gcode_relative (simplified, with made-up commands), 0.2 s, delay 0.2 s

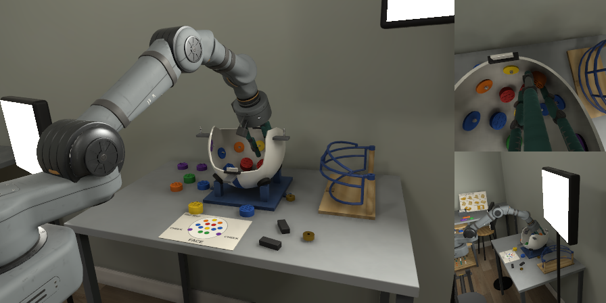R 812 -187 123, 50 -8 -86, 47 -81 34, 46. Base. Camera -197 -488 437, 88 38 -29, 38 -92 -7

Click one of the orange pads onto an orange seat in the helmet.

G91 G1 X-4.5 Y9.7 Z2.0 A0.5 B0.4 C0.5 S42.4
M100 (base) 0.0 -0.2 -0.1
